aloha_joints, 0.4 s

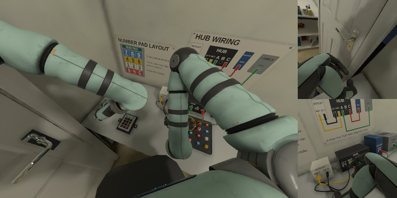R joints 102 18 -143 144 101 -143 -41, 335 -219 154, 82 16 -55, 18 -98 0, 41, tips 13 3 98, 13 75 98, 5 37 62. L joints 120 24 -105 115 147 -128 -51, 381 105 277, 76 36 -54, 59 -72 36, 5, tips 14 -27 90, 15 -52 92, 5 -36 62. Torso joints 297. Base. Head -15 47. Camera 107 -21 620, 60 -18 -78, -26 -97 2
[2.099, 0.427, -1.836, 2.002, 2.568, -2.236, -0.897, 0.06, 0.014, -0.027, 0.090, 0.015, -0.052, 0.092, 0.005, -0.036, 0.062, 1.786, 0.311, -2.493, 2.510, 1.759, -2.490, -0.709, 0.50, 0.013, 0.003, 0.098, 0.013, 0.075, 0.098, 0.005, 0.037, 0.062, 0.297, 0.000, 0.000, 0.000, -0.261, 0.818]

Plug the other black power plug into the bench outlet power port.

done
